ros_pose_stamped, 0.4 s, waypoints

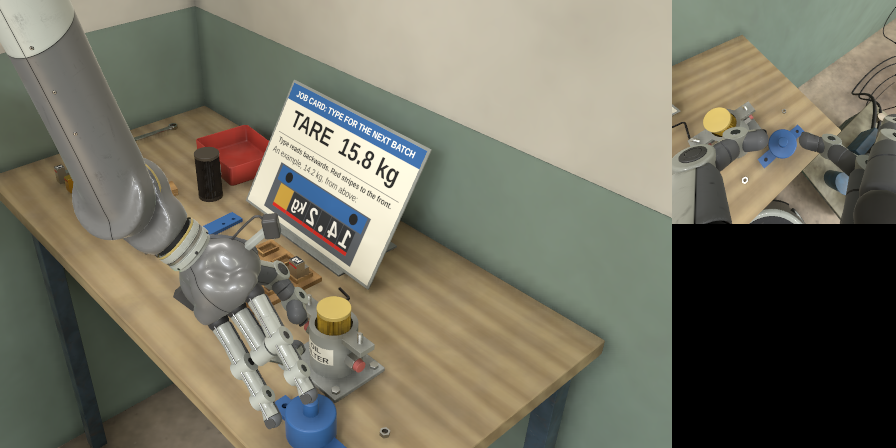R 435 -452 177, 50 -48 -72, -69 -73 0, 37, tips 0 -31 157, 30 124 158, 0 29 160, -30 120 161. Base. Camera -11 -1001 818, 56 61 -56, 74 -68 0
pose: {position: {x: 0.4353, y: -0.4520, z: 0.1768}, orientation: {x: 0.862, y: -0.344, z: 0.346, w: 0.139}}
gripper: {position: 0.0368}
thumb: {thumb_x: 0.0000, thumb_y: -0.0313, thumb_z: 0.1574}
index: {index_x: 0.0303, index_y: 0.1242, index_z: 0.1575}
middle: {middle_x: 0.0000, middle_y: 0.0288, middle_z: 0.1599}
ring: {ring_x: -0.0303, ring_y: 0.1197, ring_z: 0.1614}
base: {forward: 0.0000, left: 0.0000, turn_left: 0.000}

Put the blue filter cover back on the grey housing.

pose: {position: {x: 0.4320, y: -0.4547, z: 0.0916}, orientation: {x: 0.861, y: -0.345, z: 0.346, w: 0.140}}
gripper: {position: 0.0364}
thumb: {thumb_x: 0.0000, thumb_y: -0.0311, thumb_z: 0.1575}
index: {index_x: 0.0303, index_y: 0.1255, index_z: 0.1570}
middle: {middle_x: 0.0000, middle_y: 0.0286, middle_z: 0.1600}
ring: {ring_x: -0.0303, ring_y: 0.1212, ring_z: 0.1596}
